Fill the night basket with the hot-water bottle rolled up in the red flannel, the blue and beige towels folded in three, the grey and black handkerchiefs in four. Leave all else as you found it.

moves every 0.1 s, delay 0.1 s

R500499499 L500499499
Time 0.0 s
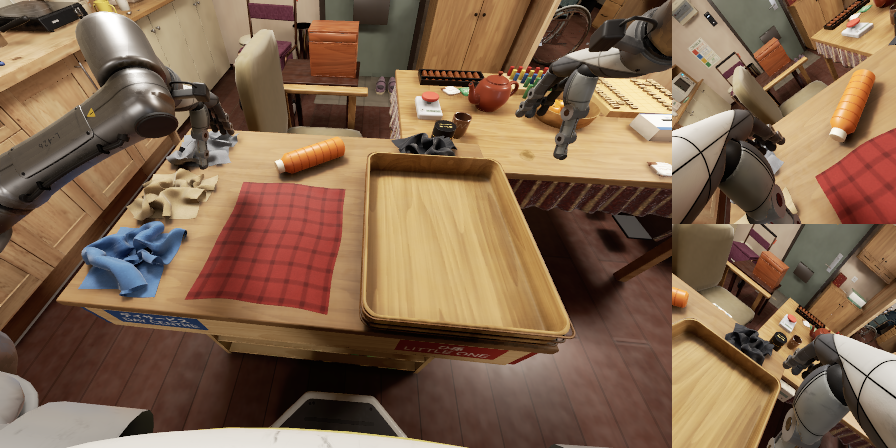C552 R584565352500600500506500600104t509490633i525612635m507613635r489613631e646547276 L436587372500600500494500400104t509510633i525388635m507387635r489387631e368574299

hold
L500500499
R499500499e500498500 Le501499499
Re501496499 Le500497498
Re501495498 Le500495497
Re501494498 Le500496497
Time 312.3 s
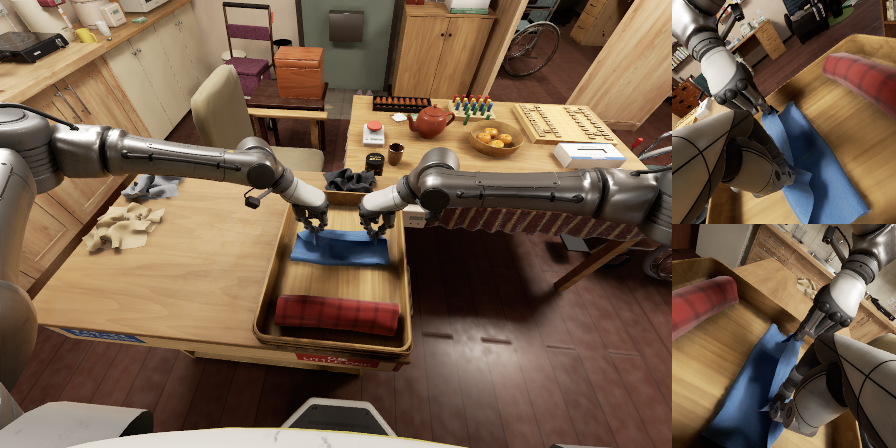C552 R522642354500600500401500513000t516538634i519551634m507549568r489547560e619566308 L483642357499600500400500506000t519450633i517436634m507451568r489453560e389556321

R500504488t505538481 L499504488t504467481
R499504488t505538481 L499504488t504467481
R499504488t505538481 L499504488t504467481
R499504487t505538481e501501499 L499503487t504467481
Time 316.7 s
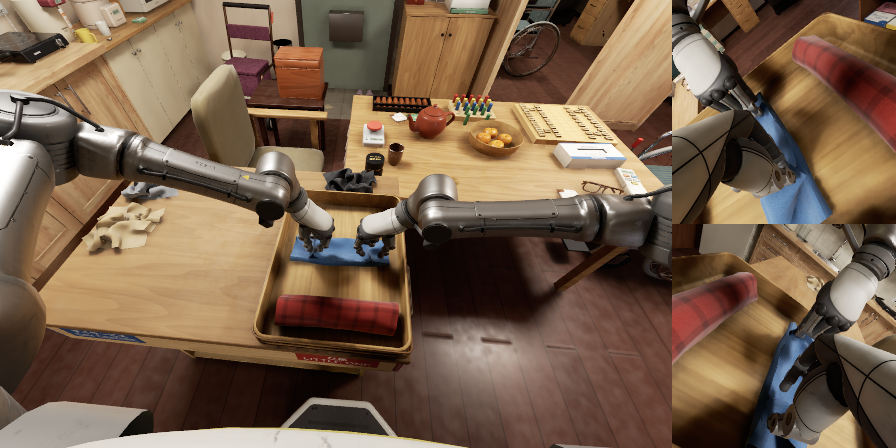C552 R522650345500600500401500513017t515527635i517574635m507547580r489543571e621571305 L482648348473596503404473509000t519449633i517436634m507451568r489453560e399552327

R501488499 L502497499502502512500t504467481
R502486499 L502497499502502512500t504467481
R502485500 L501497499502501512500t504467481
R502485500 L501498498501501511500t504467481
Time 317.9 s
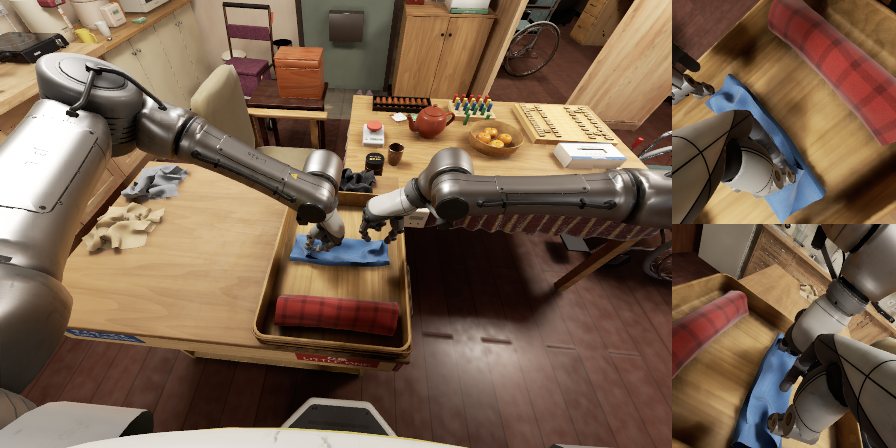C552 R524636346500600500401500513017t515527635i517574635m507547580r489543571e624562304 L482646348439579509422439511000t519449633i517436634m507451568r489453560e418547335

Lt504467481
R500499499 Lt504467481
Lt504467481
Lt504467481
Lt504467481
L498500498t504467481
L497500497501500502500t504467481
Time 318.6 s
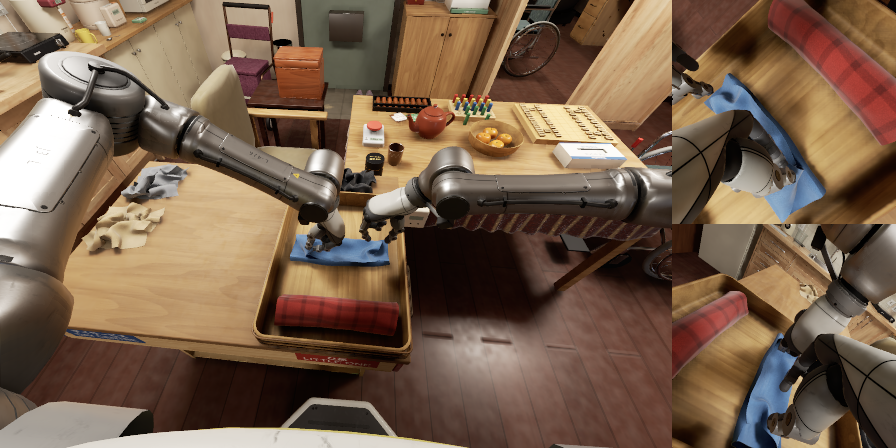C552 R524636347500600500401500513017t515527635i517574635m507547580r489543571e624562304 L482646348439579509422438511000t519449633i517436634m507451568r489453560e418547335

L497500497501500503500t504467481
L497499496501500504500t504467481
L498501496t504467481e507497502
L499504497500500502500t504467481e506501502
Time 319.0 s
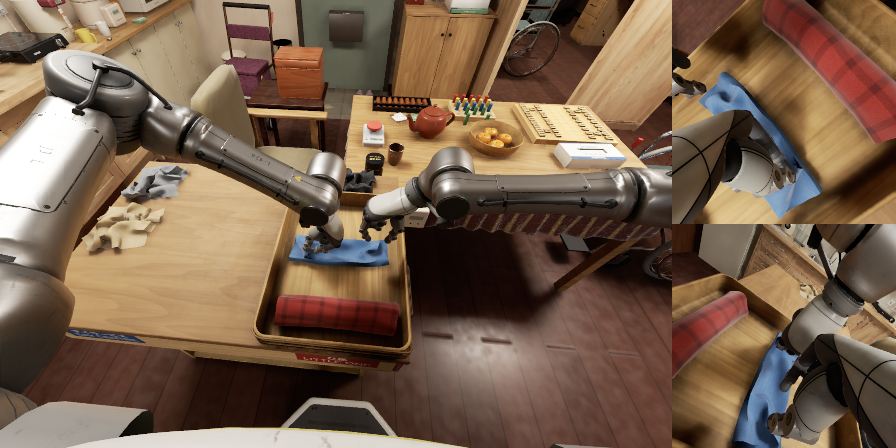C552 R524636347500600500401500513017t515527635i517574635m507547580r489543571e624562304 L481647347435576510425435511000t519449633i517436634m507451568r489453560e420547335

L501505498500500500500t504467481e504504501
L502506499t504467481e503507501
R499498499 L502505500500500498500t504467481
L503505499499500497500t504467481
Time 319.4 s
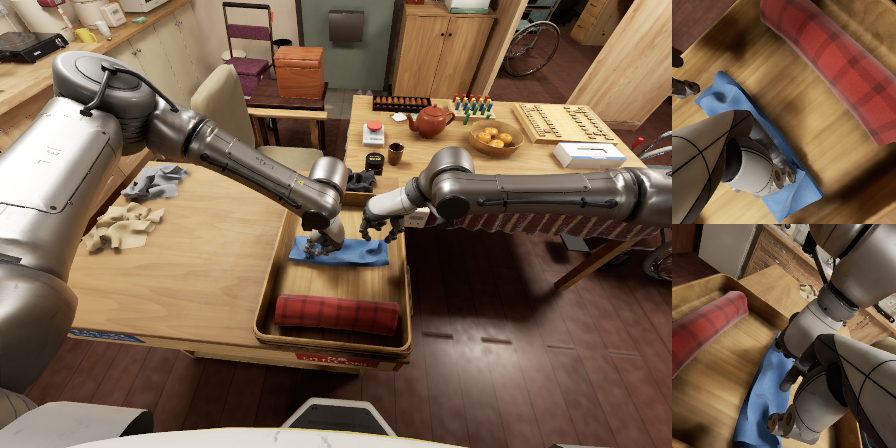C552 R524635346500600500401500513017t515527635i517574635m507547580r489543571e624562304 L482649347436576509425435511000t519449633i517436634m507451568r489453560e421548335

L503504500499500496500t504467481
L503504500500500495500t504467481
L502504500500500495500t504467481
L501503499499500495500t504467481
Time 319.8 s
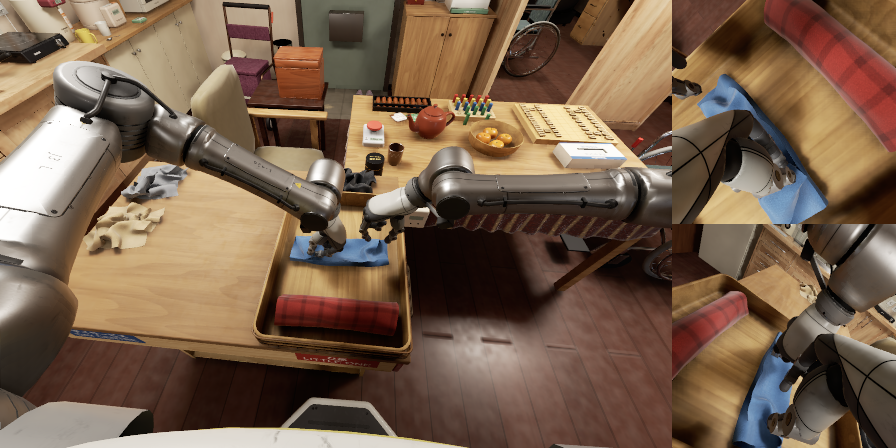C552 R524636346500600500401500513017t515527635i517574635m507547580r489543571e624562304 L483651347441580509421440511000t519449633i517436634m507451568r489453560e419551335

L502501500499500496500t504467481
L502500500500500497500t504467481
L501500499t504467481
Lt504467481
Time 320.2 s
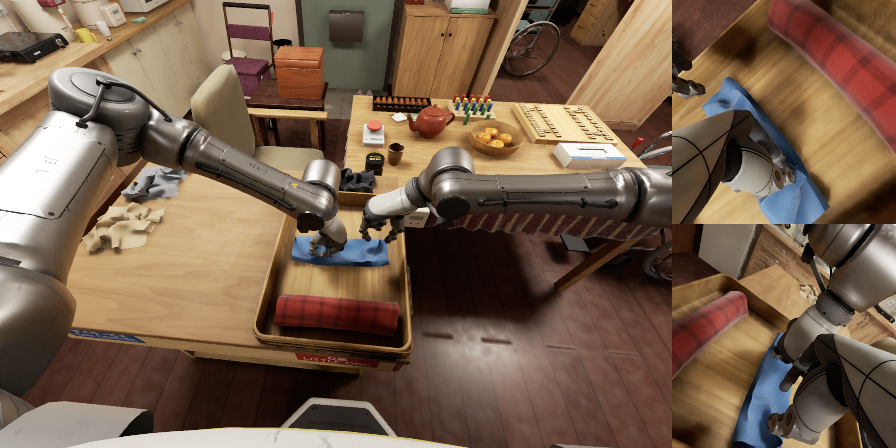C552 R524636346500600500401500513017t515527635i517574635m507547580r489543571e624562304 L484652347445583508418444512000t519449633i517436634m507451568r489453560e417552334

Lt504467481
Lt504467481
Lt504467481
Lt504467481
Lt504467481
Lt503474486i505527488m500500501r500501501
Lt499496496i502511496m500499504r500502505
Lt497517500i500496500m500501506r500503510
Lt496521501i499491501m500502510
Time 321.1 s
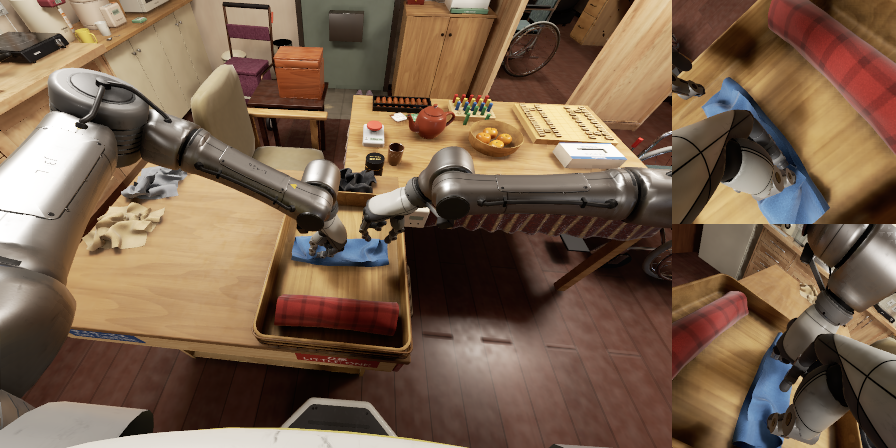C552 R524636346500600500401500513017t515527635i517574635m507547580r489543571e624562304 L484652347445583508418444512000t518454633i517437634m507451572r489456566e417552334

Lt496521501i498489502m500501507r500501506
Lt498510501i499494501m500500505r500500502
Lt500502500i500499500
hold
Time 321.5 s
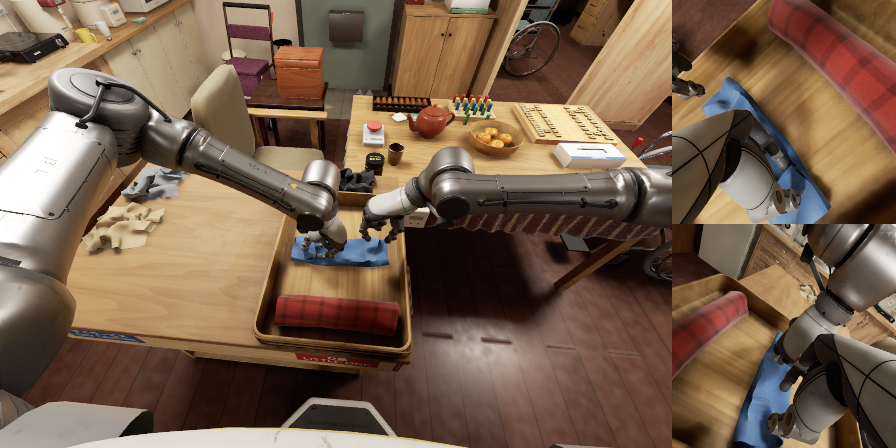C552 R524636346500600500401500513017t515527635i517574635m507547580r489543571e624562304 L484652347445583508418444512017t515473634i516427635m507453580r489457571e417552334

hold
hold
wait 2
L498498499500500498500
L497496500499500496500
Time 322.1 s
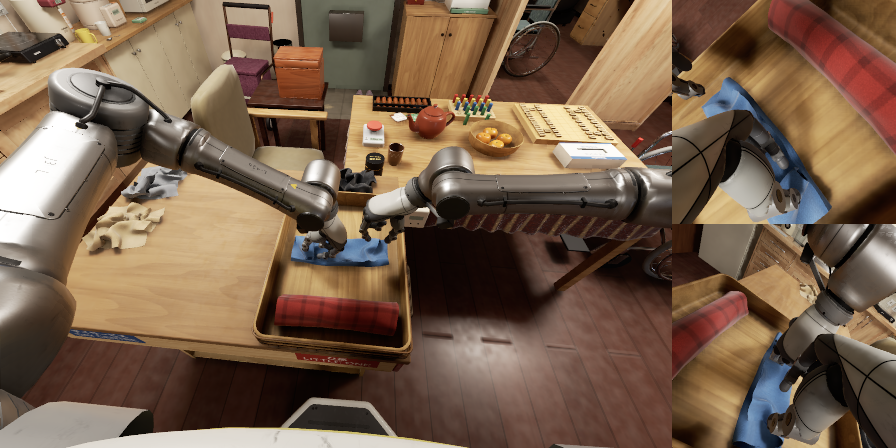C552 R524636346500600500401500513017t515527635i517574635m507547580r489543571e624562304 L484652347445583508417445512015t515472634i516427635m507453580r489457571e416552334

L495494500499500493500
L494492499499500491500
L494489499498499490500
L494486500498498488500
